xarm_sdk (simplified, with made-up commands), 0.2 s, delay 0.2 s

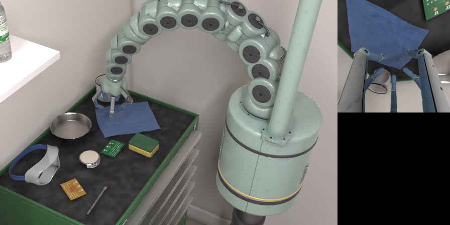R 602 -39 70, 24 -28 -93, 96 20 19, 55, tips 0 -34 192, 32 -10 191, 20 27 191, -20 27 191, -32 -11 192. Camera -122 1249 1212, 28 -73 -62, -92 -40 6
arm.set_servo_cartesian([602.5, -38.5, 69.6, 168.5, 18.6, 98.2])
arm.set_gripper_position(257)
arm.move_thumb(0.0, -34.2, 191.8)
arm.move_index(31.7, -10.3, 191.2)
arm.move_middle(19.7, 27.1, 191.3)
arm.move_ring(-19.7, 27.1, 191.3)
arm.move_little(-32.4, -10.5, 191.7)

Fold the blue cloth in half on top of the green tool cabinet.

arm.set_servo_cartesian([615.5, -32.0, 64.6, 159.4, 18.5, 80.9])
arm.set_gripper_position(259)
arm.move_index(32.0, -10.7, 191.3)
arm.move_middle(20.4, 27.1, 191.3)
arm.move_ring(-20.4, 27.1, 191.4)
arm.move_little(-32.7, -11.0, 191.8)
